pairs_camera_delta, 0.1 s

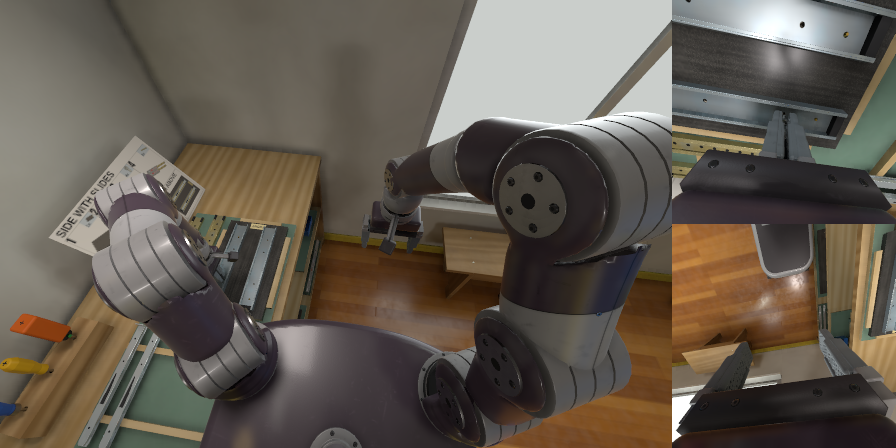R 120 45 640, 0 56 83, -99 -12 8, 94. L -376 167 875, -1 55 83, -14 82 -55, 8. Base. Camera 889, 0 -56 -83

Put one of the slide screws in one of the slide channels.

R: position x=+0 y=+0 z=+0 rotation rx=+0.1 ry=+0.0 rz=+0.0 | L: position x=+0 y=+2 z=+4 rotation rx=+0.2 ry=-0.1 rz=+0.1 grip=-2 | base forward=+0 left=+0 turn_left=+0.0
